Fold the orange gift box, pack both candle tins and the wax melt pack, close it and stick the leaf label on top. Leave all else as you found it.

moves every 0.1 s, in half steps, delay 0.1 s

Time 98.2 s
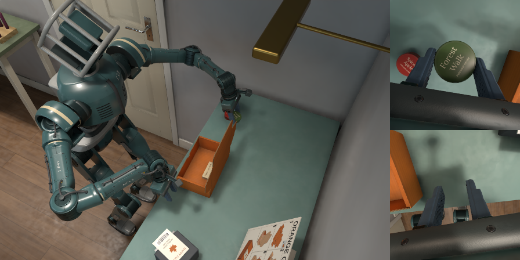C552 R470787395519598492461500408033e395734361 L533789499525596490461500408055e488754568

L404504486
L424504456501500503500
L441504424e522516443
L453502403
L458502395
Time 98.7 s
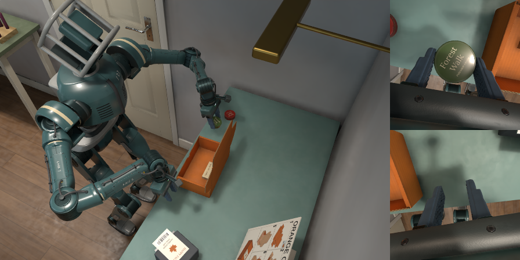C552 R470787395519598492461500408033e395734361 L516790485523597491461500408055e490757560

L459502393
L461500394498500499500
L460500396
L460502396e503500400
L458502395498502499500e503480402
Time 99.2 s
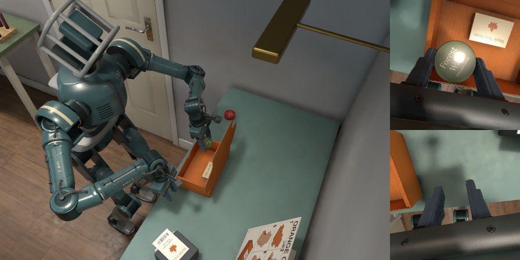C552 R470787395519598492461500408033e395734361 L505791456523597491461500408055e493761532

L461500394e498476404
L463500402498500499500e487486409
L477502440
L491500480
hold
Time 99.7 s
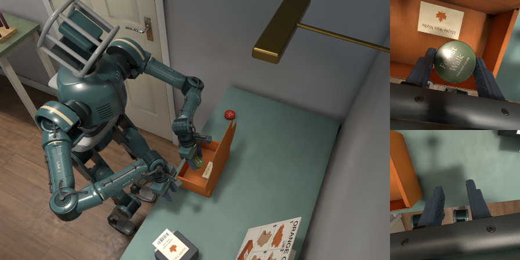C552 R470787395519598492461500408033e395734361 L497791437524597490461500408055e491757513

hold
hold
L500500500
L495512497
L484534488
L481554485
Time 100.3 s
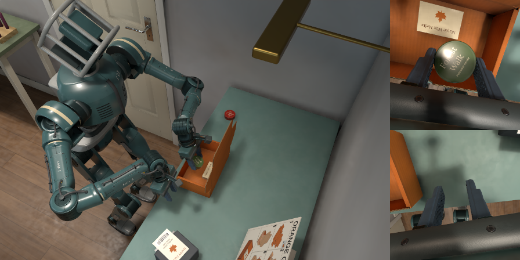C552 R470787395519598492461500408033e395734361 L497793436524597490461500408055e490759513

L487562491
L492560497
L491554499
L491544499
L494534498
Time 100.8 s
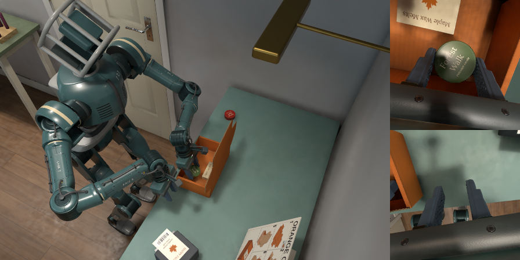C552 R470787395519598492461500408033e395734361 L493809435524597490461500408055e486766513

L498524499
hold
L502502501500500500512
hold
hold
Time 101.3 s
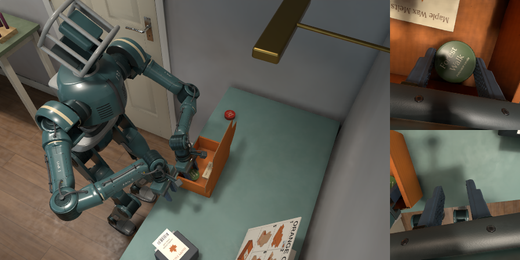C552 R470787395519598492461500408033e395734361 L493813435524597490461500408063e486768513

hold
hold
hold
L500468500
L502434501e517468496
L507410504
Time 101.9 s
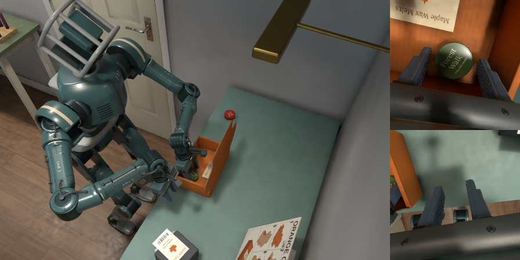C552 R470787395519598492461500408033e395734361 L493806434524597490461500408067e487764513

L512406510
L522430536
L532460565500498500503
L539484587
L542496598502498501500
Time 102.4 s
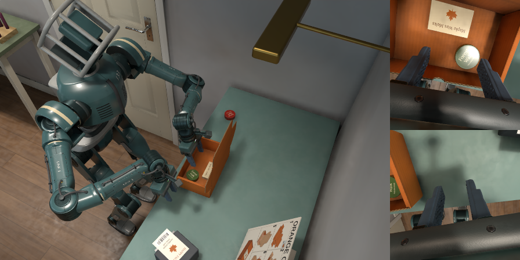C552 R470787395519598492461500408033e395734361 L501790450524597490462500408070e493759523

L541502602502498501500e509496601
L541502602502496501505e504490602
L542502601
L542500601502498501500
L541500602502498501500
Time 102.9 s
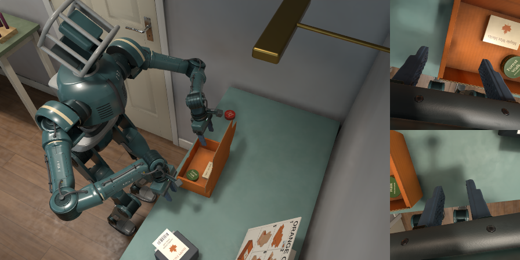C552 R470787395519598492461500408033e395734361 L512790478523597491464500407075e493757551

L541502602502498501505
L542502601501496503500
L543502599501496503503
L547510597501494503500
L551518595502490504500
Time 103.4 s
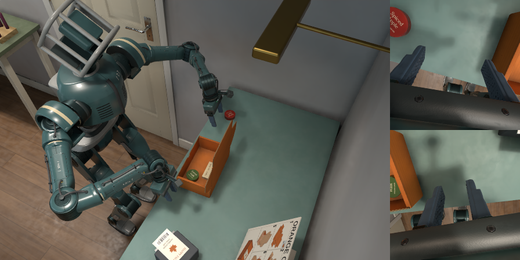C552 R470787395519598492461500408033e395734361 L523791502522597492467499406083e485751575

L553528591503486507500e474478548
L555536585503484507500e481482533
L547548571503486507500
L536556554501490506500
L519538529
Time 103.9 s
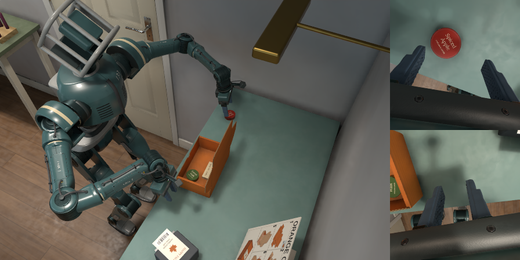C552 R470787395519598492461500408033e395734361 L536802523517598496479499402083e480749583

L506512509
hold
hold
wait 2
L503526499
L506552499
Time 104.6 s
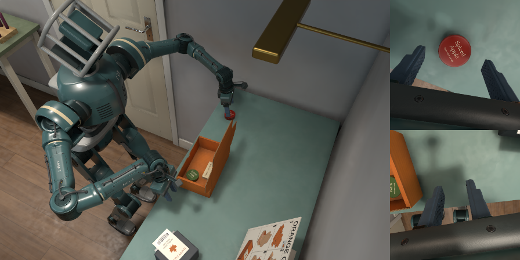C552 R470787395519598492461500408033e395734361 L537805525517598496479500402083e480750583

L503558499
L500548500
L500528500
hold
hold
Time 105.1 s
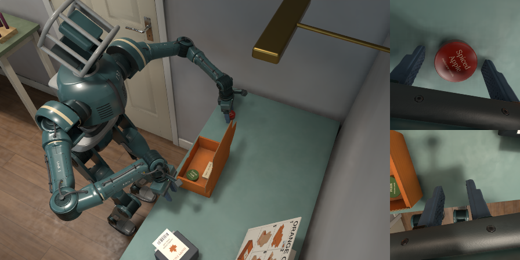C552 R470787395519598492461500408033e395734361 L538815525517598496479500402083e480753582

L498498499500498500494
hold
L500500500500500500494
L502500501500500500494
L500500500500500500494
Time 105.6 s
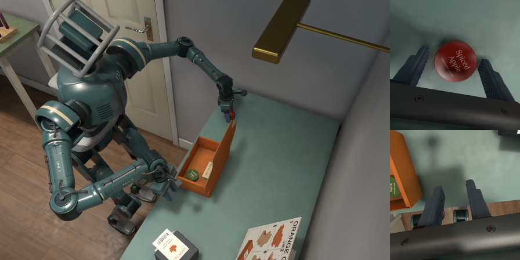C552 R470787395519598492461500408033e395734361 L538815525517598496480500402071e480753582

L500500500500500500494
L500500500500500500494
L500500500500500500494
L500500500500500500494
L500500500500500500494
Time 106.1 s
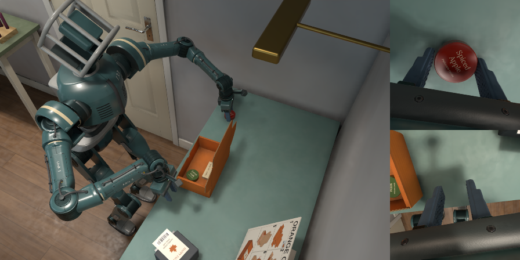C552 R470787395519598492461500408033e395734361 L538815525517598496480500402056e480753582

L500500500500500500494
hold
L500492500
L500452500
L498412496500502500504
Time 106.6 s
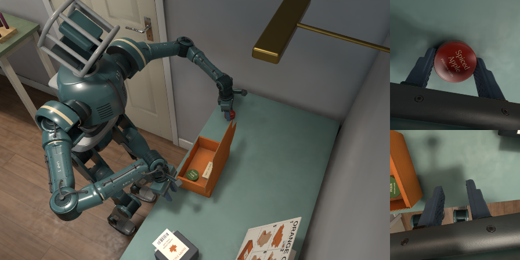C552 R470787395519598492461500408033e395734361 L538811525517598496480500402055e480752583

L484408480501504498500
L468426458500508496500
L456446436499512494500
L447460419497516493500
L446472411497514493500e526510460
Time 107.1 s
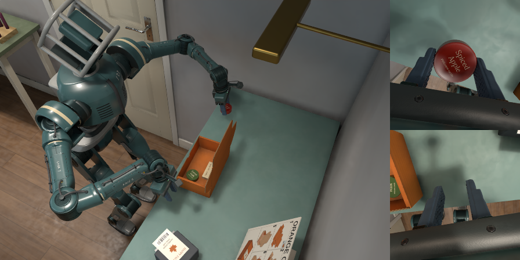C552 R470787395519598492461500408033e395734361 L528793511521598494471500404055e483750580

L449480405498512496500e531514444
L454490402500508500500e535522427
L458498399501506503500e536524411
L462502397501504503500e532524406
L462504397500504504500e526520400
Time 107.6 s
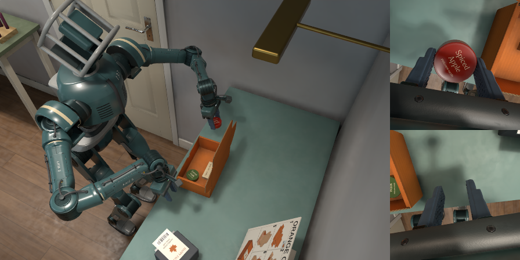C552 R470787395519598492461500408033e395734361 L516790484520598492464500407055e491755559

L460504396500504504500e520516399
L460504396501504503500
L463504395501504503500
L464502404501502503500
L477502440501502503500
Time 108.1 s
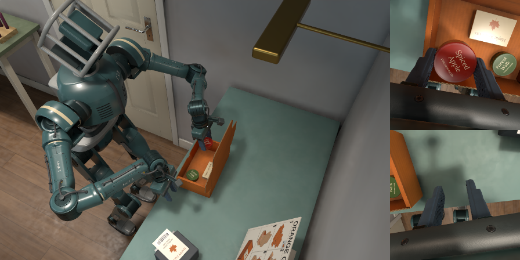C552 R470787395519598492461500408033e395734361 L506792456516598493461500408055e494758531

hold
hold
R500500500
L499504502
L496524509
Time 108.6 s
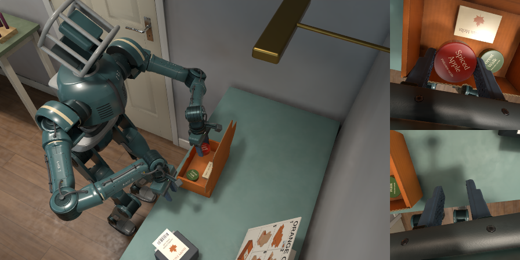C552 R470787395519598492461500408033e395734361 L504793454516598493461500408055e494758529

L494550520
L495564518
L496566509
L494558506
L494546506
